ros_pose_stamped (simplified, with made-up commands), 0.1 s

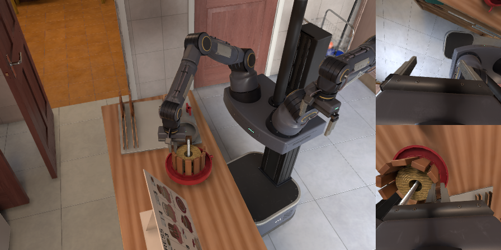R 566 1 141, 0 0 -100, 84 -54 0, 10. L 180 360 404, 0 0 -100, 0 -100 0, 110. Base. Camera 1014 874 1233, -37 -62 -69, -85 52 0
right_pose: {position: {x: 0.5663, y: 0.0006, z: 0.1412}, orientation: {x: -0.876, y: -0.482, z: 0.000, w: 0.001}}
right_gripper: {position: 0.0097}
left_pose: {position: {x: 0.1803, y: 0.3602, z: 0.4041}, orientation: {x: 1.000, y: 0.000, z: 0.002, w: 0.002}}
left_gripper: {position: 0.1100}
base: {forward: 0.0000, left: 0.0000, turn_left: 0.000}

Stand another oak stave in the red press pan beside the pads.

right_pose: {position: {x: 0.5664, y: 0.0009, z: 0.1384}, orientation: {x: -0.876, y: -0.482, z: -0.001, w: 0.001}}
right_gripper: {position: 0.0207}
base: {forward: -0.0002, left: -0.0001, turn_left: 0.000}
